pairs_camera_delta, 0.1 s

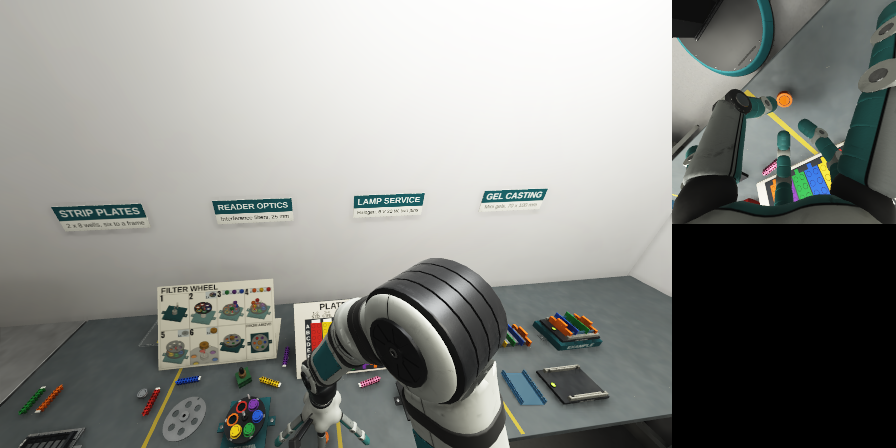R -36 555 639, 0 89 45, -1 -45 89, 38, tips 0 -27 147, 113 -36 129, 16 22 147, -16 21 147, -113 -37 129. Base. Head -6 27. Camera 1714, 0 -89 -45

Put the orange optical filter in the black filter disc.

position x=-3 y=+17 z=+9 rotation rx=+0.0 ry=+0.0 rz=-0.1 thumb thumb_x=+0 thumb_y=+0 thumb_z=+0 index index_x=-1 index_y=+0 index_z=+0 middle middle_x=+0 middle_y=+0 middle_z=+0 ring ring_x=+0 ring_y=+0 ring_z=+0 little little_x=+0 little_y=+0 little_z=+0 | base forward=+0 left=+0 turn_left=+0.0
